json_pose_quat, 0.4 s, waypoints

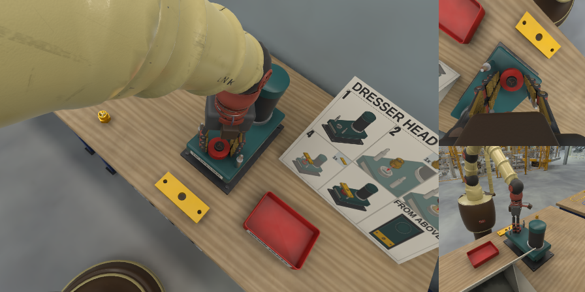R 639 175 975, 0 0 -100, -81 58 0, 61. Camera 424 10 1514, 36 27 -89, 79 -60 13
{"arm": {"position": [0.639, 0.175, 0.975], "rotation": [0.002, -0.456, 0.890, 0.000], "gripper": 0.061}}

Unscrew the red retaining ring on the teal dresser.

{"arm": {"position": [0.639, 0.174, 0.976], "rotation": [0.001, -0.456, 0.890, 0.000], "gripper": 0.043}}
